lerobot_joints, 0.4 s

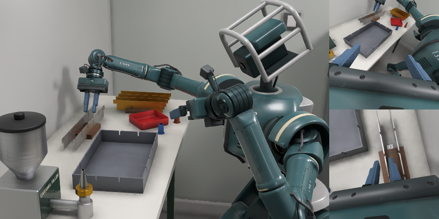R joints 84 78 -63 69 -67 94 -62, 469 -504 101, 30 48 -83, 85 -53 0, 22. L joints 70 48 -16 112 -54 89 -17, 349 146 294, 1 -90 -44, -100 1 -5, 110. Torso joints 265. Base. Camera 865 1154 713, -37 -86 -34, -92 39 1
{"right_j1.pos": 83.6, "right_j2.pos": 78.4, "right_j3.pos": -63.2, "right_j4.pos": 69.3, "right_j5.pos": -67.1, "right_j6.pos": 94.1, "right_j7.pos": -62.2, "right_grip.pos": 20, "left_j1.pos": 70.4, "left_j2.pos": 47.5, "left_j3.pos": -16.2, "left_j4.pos": 111.5, "left_j5.pos": -54.1, "left_j6.pos": 88.9, "left_j7.pos": -17.0, "left_grip.pos": 100, "t1.pos": 265.2, "forward.pos": 0.0, "left.pos": 0.0, "turn_left.pos": 0.0}

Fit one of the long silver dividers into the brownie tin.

{"right_j1.pos": 76.9, "right_j2.pos": 80.3, "right_j3.pos": -65.2, "right_j4.pos": 70.8, "right_j5.pos": -64.5, "right_j6.pos": 87.0, "right_j7.pos": -66.0, "right_grip.pos": 20, "left_j1.pos": 70.3, "left_j2.pos": 47.5, "left_j3.pos": -16.2, "left_j4.pos": 111.5, "left_j5.pos": -54.1, "left_j6.pos": 88.9, "left_j7.pos": -17.0, "left_grip.pos": 100, "t1.pos": 265.2, "forward.pos": -0.2, "left.pos": 0.0, "turn_left.pos": 0.0}
